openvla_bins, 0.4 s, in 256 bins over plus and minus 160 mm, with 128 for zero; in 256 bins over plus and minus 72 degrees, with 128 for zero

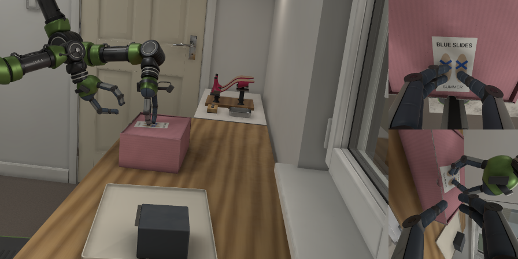R -262 -80 1604, 84 55 6, 54 -80 -27, 20, tips 0 -19 145, 12 18 146, -12 18 146. L -156 -32 1640, -1 96 27, -11 26 -96, 15, tips 0 15 143, 12 -15 145, -12 -17 145. Base. Camera 555, 9 -96 -27

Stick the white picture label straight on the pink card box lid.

128 128 128 128 128 128 40 128 128 128 128 128 128 128 128 128 113 126 129 128 128 128 51 128 138 132 128 119 131 128 120 131 128 128 128
